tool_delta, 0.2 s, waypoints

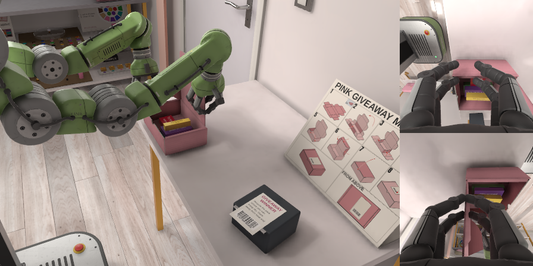R 21 557 929, -10 93 36, -91 7 -41, 0, tips 19 -8 145, 18 4 144, -18 10 143, -18 -8 144. L -169 618 1073, 12 96 -25, 91 -1 41, 28, tips 18 22 147, 18 -22 147, -18 -22 146, -18 21 146. Base. Camera 1434, 1 58 82, 100 -2 0

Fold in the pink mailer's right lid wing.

R501503500500499498527t500484502i500520503m500514504r500484503 L503499513501502499501t500500500i500500500m500500502r500510503 B500500500
